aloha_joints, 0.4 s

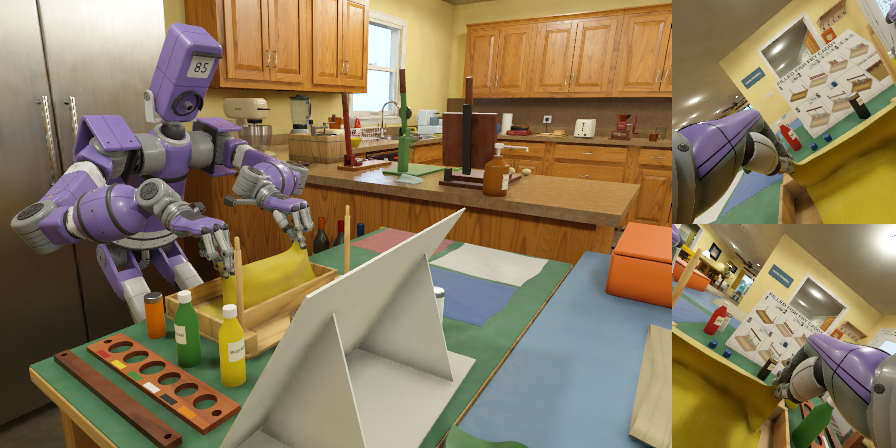R joints 83 51 -42 100 26 -53 43, 688 -270 117, 50 0 -87, 87 0 50, 0, tips 15 40 125, 24 49 125, 7 50 126, -10 43 56. L joints 108 11 -78 86 10 -78 76, 687 -54 117, 50 1 -87, -87 -1 -50, 0, tips 17 -40 126, 20 -51 126, 7 -45 63, -10 -43 55. Torso joints 319. Base. Camera 1345 -767 424, -60 76 -26, 78 62 1
[1.889, 0.191, -1.361, 1.504, 0.177, -1.358, 1.326, 0.00, 0.017, -0.040, 0.126, 0.020, -0.051, 0.126, 0.007, -0.045, 0.063, -0.010, -0.043, 0.055, 1.442, 0.896, -0.727, 1.752, 0.460, -0.918, 0.756, 0.00, 0.015, 0.040, 0.125, 0.024, 0.049, 0.125, 0.007, 0.050, 0.126, -0.010, 0.043, 0.056, 0.319, 0.000, 0.000, 0.000]

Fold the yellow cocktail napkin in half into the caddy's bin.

[1.855, 0.213, -1.378, 1.596, 0.166, -1.422, 1.355, 0.00, 0.016, -0.057, 0.120, 0.019, -0.036, 0.120, 0.007, -0.045, 0.063, -0.010, -0.043, 0.056, 1.365, 0.949, -0.711, 1.841, 0.442, -0.932, 0.806, 0.00, 0.016, 0.055, 0.120, 0.022, 0.042, 0.123, 0.006, 0.043, 0.122, -0.010, 0.043, 0.056, 0.320, 0.000, 0.000, 0.000]
